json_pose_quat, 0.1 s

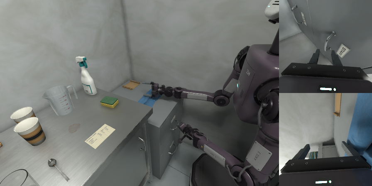R 719 -252 804, 100 3 -1, -1 0 -100, 110. L 389 -134 565, 44 -68 -58, 69 -15 71, 40. Base. Camera 329 652 1401, 37 -76 -54, -92 -38 -9
{"right": {"position": [0.719, -0.252, 0.804], "rotation": [0.506, -0.509, 0.494, -0.491], "gripper": 0.110}, "left": {"position": [0.389, -0.134, 0.565], "rotation": [0.458, 0.759, 0.463, 0.014], "gripper": 0.040}, "base": [0.000, 0.000, 0.000]}

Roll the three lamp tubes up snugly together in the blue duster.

{"right": {"position": [0.747, -0.257, 0.807]}}
